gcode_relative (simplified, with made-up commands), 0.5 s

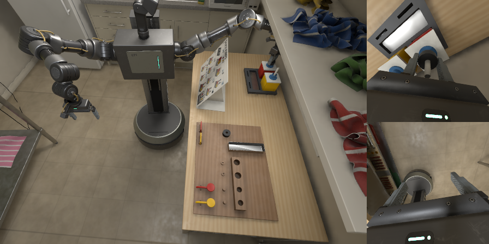R 511 -300 154, 0 0 -100, 0 -100 0, 110. L 70 858 146, 1 1 -100, -60 80 0, 45. Base. Camera 1076 177 949, -54 4 -84, 5 100 2

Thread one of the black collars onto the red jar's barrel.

T2 G91 G1 X0.4 Y-1.7 Z-0.2 A-0.2 B0.4 C-62.6 S36.2
